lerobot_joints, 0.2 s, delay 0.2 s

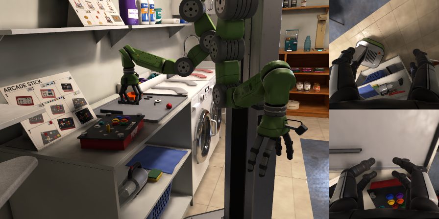R joints 30 -30 66 74 127 140 -47, 379 -365 96, 1 1 -100, -80 61 0, 38, tips 18 -27 147, 18 27 147, -18 27 147, -18 -27 147. L joints 89 -21 14 125 105 165 -141, 86 439 75, 0 0 -100, 92 39 0, 126, tips 18 74 147, 18 -74 147, -18 -74 147, -18 74 147. Torso joints 817. Base. Camera 568 1067 477, -24 -93 -29, -96 27 -5
{"right_j1.pos": 30.0, "right_j2.pos": -30.4, "right_j3.pos": 65.9, "right_j4.pos": 73.6, "right_j5.pos": 126.7, "right_j6.pos": 140.4, "right_j7.pos": -46.6, "right_grip.pos": 30, "right_thumb_x.pos": 18.3, "right_thumb_y.pos": -27.3, "right_thumb_z.pos": 147.0, "right_index_x.pos": 18.4, "right_index_y.pos": 27.2, "right_index_z.pos": 146.6, "right_middle_x.pos": -18.4, "right_middle_y.pos": 26.7, "right_middle_z.pos": 146.9, "right_ring_x.pos": -18.4, "right_ring_y.pos": -26.7, "right_ring_z.pos": 147.0, "left_j1.pos": 88.9, "left_j2.pos": -20.9, "left_j3.pos": 14.0, "left_j4.pos": 125.1, "left_j5.pos": 105.2, "left_j6.pos": 164.6, "left_j7.pos": -141.0, "left_grip.pos": 100, "left_thumb_x.pos": 18.4, "left_thumb_y.pos": 74.0, "left_thumb_z.pos": 146.6, "left_index_x.pos": 18.4, "left_index_y.pos": -74.0, "left_index_z.pos": 146.6, "left_middle_x.pos": -18.4, "left_middle_y.pos": -74.1, "left_middle_z.pos": 146.5, "left_ring_x.pos": -18.4, "left_ring_y.pos": 74.1, "left_ring_z.pos": 146.5, "t1.pos": 816.5, "forward.pos": 0.0, "left.pos": 0.0, "turn_left.pos": 0.0}

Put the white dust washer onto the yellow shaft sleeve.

{"right_j1.pos": 49.2, "right_j2.pos": -30.8, "right_j3.pos": 66.7, "right_j4.pos": 70.9, "right_j5.pos": 129.1, "right_j6.pos": 136.1, "right_j7.pos": -63.0, "right_grip.pos": 31, "right_thumb_x.pos": 18.3, "right_thumb_y.pos": -27.4, "right_thumb_z.pos": 147.0, "right_index_x.pos": 18.4, "right_index_y.pos": 27.6, "right_index_z.pos": 146.6, "right_middle_x.pos": -18.4, "right_middle_y.pos": 26.8, "right_middle_z.pos": 146.9, "right_ring_x.pos": -18.4, "right_ring_y.pos": -26.8, "right_ring_z.pos": 147.0, "left_j1.pos": 88.9, "left_j2.pos": -20.9, "left_j3.pos": 14.0, "left_j4.pos": 125.1, "left_j5.pos": 105.2, "left_j6.pos": 164.5, "left_j7.pos": -141.0, "left_grip.pos": 100, "left_thumb_x.pos": 18.4, "left_thumb_y.pos": 74.0, "left_thumb_z.pos": 146.6, "left_index_x.pos": 18.4, "left_index_y.pos": -74.1, "left_index_z.pos": 146.5, "left_middle_x.pos": -18.4, "left_middle_y.pos": -74.1, "left_middle_z.pos": 146.5, "left_ring_x.pos": -18.4, "left_ring_y.pos": 74.1, "left_ring_z.pos": 146.5, "t1.pos": 816.5, "forward.pos": 0.0, "left.pos": 0.0, "turn_left.pos": 0.0}
